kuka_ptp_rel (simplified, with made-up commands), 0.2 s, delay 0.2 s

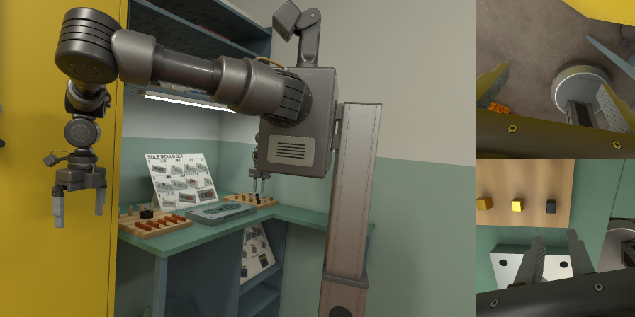R joints 100 87 -124 95 -66 -1 9, 331 -634 101, 0 0 -100, -100 2 0, 28. L joints 101 45 -118 99 -69 5 143, 519 362 170, 0 0 -100, 0 -100 0, 110. Torso joints 868. Base. Camera -79 934 409, 32 -94 -9, -94 -33 8

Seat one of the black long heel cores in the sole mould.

R: PTP_REL {A1 -1.01, A2 -0.35, A3 -0.01, A4 -1.43, A5 1.18, A6 0.41, A7 2.96}
L: PTP_REL {A1 0.00, A2 0.05, A3 -0.01, A4 0.02, A5 0.01, A6 -0.01, A7 -0.03}
